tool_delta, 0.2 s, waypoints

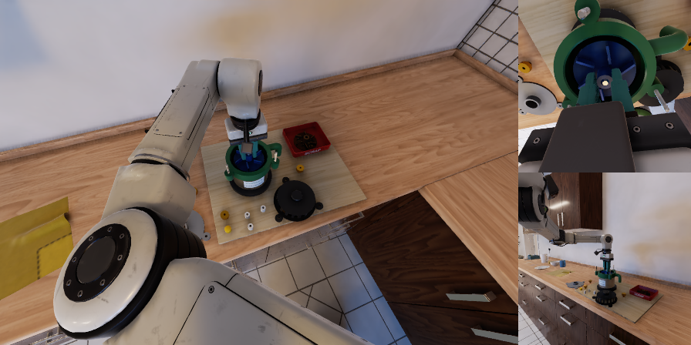R -31 446 338, 0 100 0, 97 0 26, 21. Base. Head -14 59. Camera 601, 0 86 52, 100 0 0

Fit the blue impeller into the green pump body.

R500501512500500500479 B500500500 E500500
